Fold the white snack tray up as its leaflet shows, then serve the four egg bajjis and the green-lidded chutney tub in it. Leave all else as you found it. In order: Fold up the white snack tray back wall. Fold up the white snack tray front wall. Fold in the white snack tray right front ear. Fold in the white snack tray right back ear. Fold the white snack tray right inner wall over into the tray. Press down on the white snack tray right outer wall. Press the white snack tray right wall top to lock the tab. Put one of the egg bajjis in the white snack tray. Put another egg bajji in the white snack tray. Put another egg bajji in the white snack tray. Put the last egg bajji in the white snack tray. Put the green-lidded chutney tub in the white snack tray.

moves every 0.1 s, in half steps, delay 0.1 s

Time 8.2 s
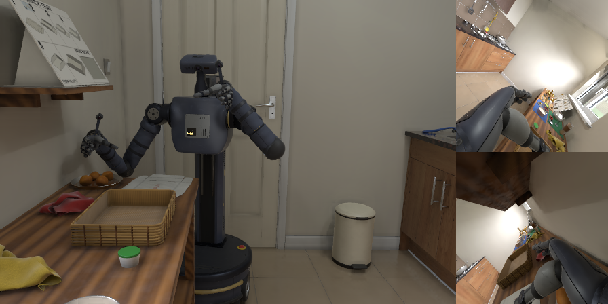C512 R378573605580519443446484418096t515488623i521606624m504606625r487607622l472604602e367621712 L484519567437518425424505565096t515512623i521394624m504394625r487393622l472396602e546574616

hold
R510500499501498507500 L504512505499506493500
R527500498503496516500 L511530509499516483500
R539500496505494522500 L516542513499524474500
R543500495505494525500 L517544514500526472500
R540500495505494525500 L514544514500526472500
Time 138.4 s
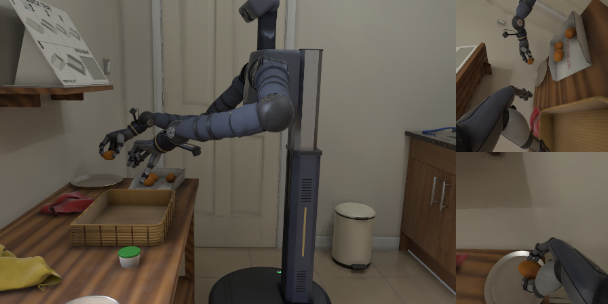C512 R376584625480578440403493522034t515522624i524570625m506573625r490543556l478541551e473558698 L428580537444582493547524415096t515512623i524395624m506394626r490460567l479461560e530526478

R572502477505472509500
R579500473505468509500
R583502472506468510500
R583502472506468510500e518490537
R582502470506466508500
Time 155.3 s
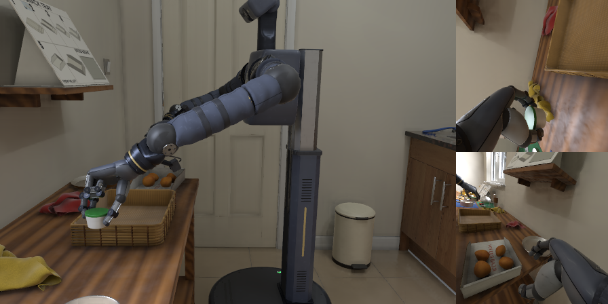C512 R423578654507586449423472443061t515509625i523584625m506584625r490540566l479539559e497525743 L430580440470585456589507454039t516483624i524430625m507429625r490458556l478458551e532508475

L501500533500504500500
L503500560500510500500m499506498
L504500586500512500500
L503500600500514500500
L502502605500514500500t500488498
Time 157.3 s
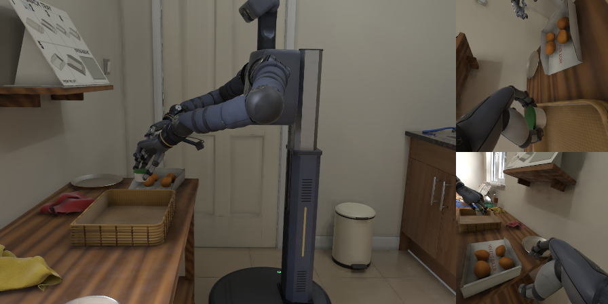C512 R423578654507586449423472443061t515509625i523584625m506584625r490540566l479539559e497525742 L432581541453585475557507418039t515483624i524430625m506429625r490457556l478458551e523521477

L504502604500516500500
L504500604500514500500
L501500604500514500500
L502504602500516500500
L503520597500514500500
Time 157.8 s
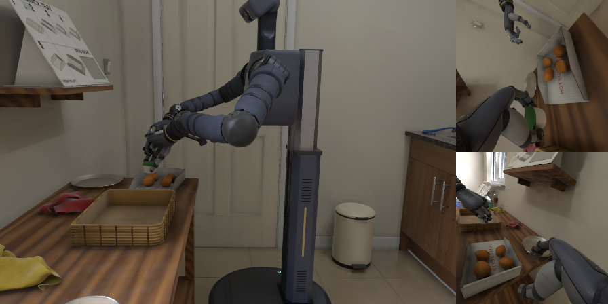C512 R423578654507586449423472443061t515509625i523584625m506584625r490540566l479539559e497525743 L432582569450585481545507411039t515483624i524430625m506429625r490457556l478458551e508537487

L502540587502512499500
L502566558503508500500
L502584530501504502500
L502580512
L503562503
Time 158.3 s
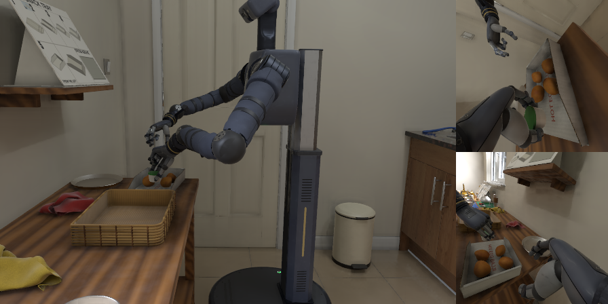C512 R423578654507586449423472443061t515509625i523584625m506584625r490540566l479539559e497525743 L432598586449585485538507408039t515483624i524430625m506429625r490457556l478458551e502551499

L503542503
L501528502t500491499i499503499m500505498e502506506
L500514500t500497500i500501500m500502500
Lt500501500i500499500m500499500
L500500500t500502500i500498500m500498500
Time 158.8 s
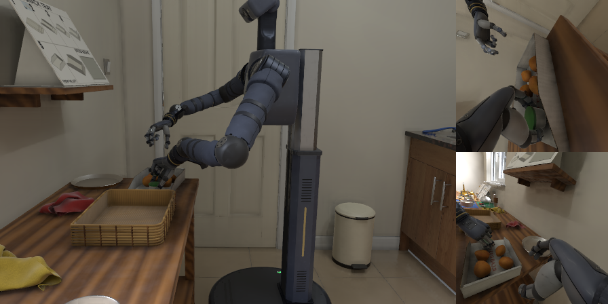C512 R423578654507586449423472443061t515509625i523584625m506584625r490540566l479539559e497525743 L432606586449585486538507408040t515484624i524429625m506428625r490457556l478458551e504555502

Lt500503500i500497500m500497500
Lt500504500i500496500m500496500
Lt500508500i500488500m500489500r500500503l501502503
Lt500505500i500489500m500490500r500501504l500501503
Li500492500r500502507l501502505
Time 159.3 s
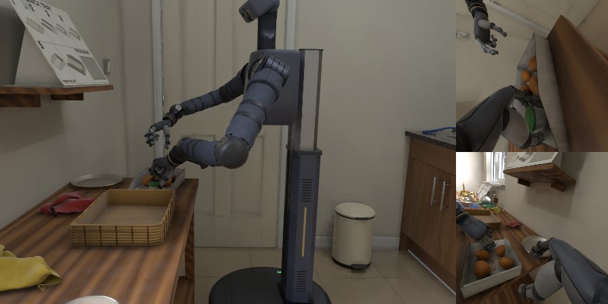C512 R423578654507586449423472443061t515509625i523584625m506584625r490540566l479539559e497525742 L432606586449585486538507408056t515491624i524420625m506419625r490458558l478459553e504555502

Lr500500504l500501503
Lm500499500r500499503
Lr500500502l500500502
L500496500r500500502
L500470500
L500442497r500501501l501500501
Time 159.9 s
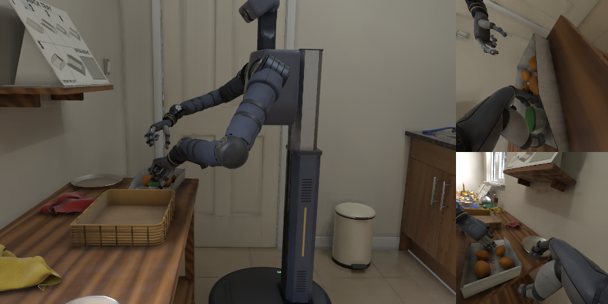C512 R423578654507586449423472443061t515509625i523584625m506584625r490540566l479539559e497525742 L433606586449585486538507408062t515492624i524415625m506415625r490459564l478460558e504555502

L497420490r500501501
L494414477l500500501
L486426452
L481442430r500500501
L477454423
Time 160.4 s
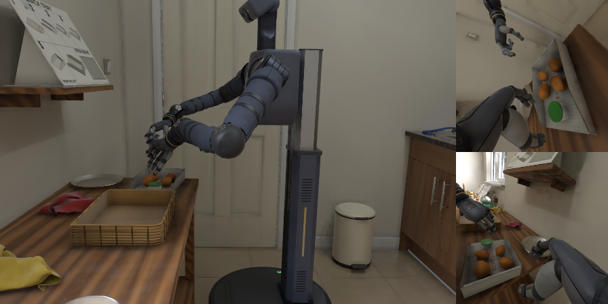C512 R423578654507586449423472443061t515509625i523584625m506584625r490540566l479539559e497525742 L431587581448584486538507408062t515492624i524415625m506415625r490460565l478460559e501545495

L481464427
L484474440
L487480456
L492490475
hold
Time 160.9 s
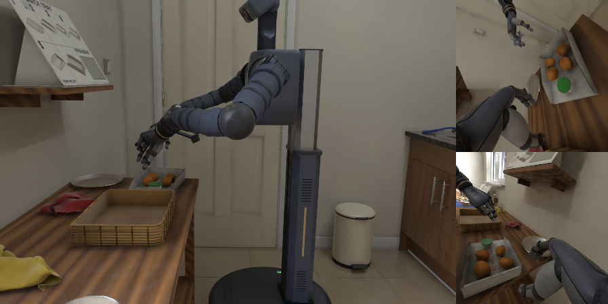C512 R423578654507586449423472443061t515509625i523584625m506584625r490540566l479539559e497525742 L426578564449585486538507408062t515492624i524415625m506415625r490459566l478460559e507531485

hold
L500500500
hold
hold
hold
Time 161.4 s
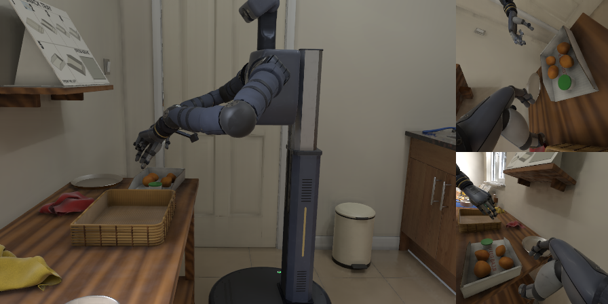C512 R423578654507586449423472443061t515509625i523584625m506584625r490540566l479539559e497525742 L426577563449585486538507408062t515492624i524415625m506415625r490459566l478460559e507530484

hold
hold
hold
hold
hold
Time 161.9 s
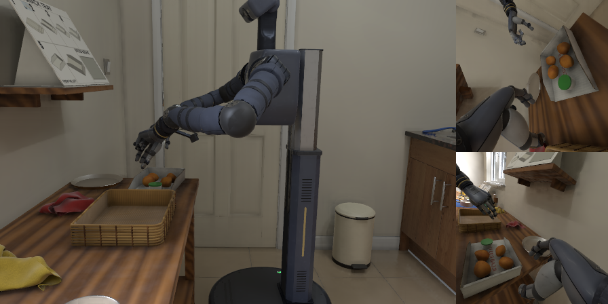C512 R423578654507586449423472443061t515509625i523584625m506584625r490540566l479539559e497525742 L426577562449585486538507408062t515492624i524415625m506415625r490459566l478460559e507530484

done
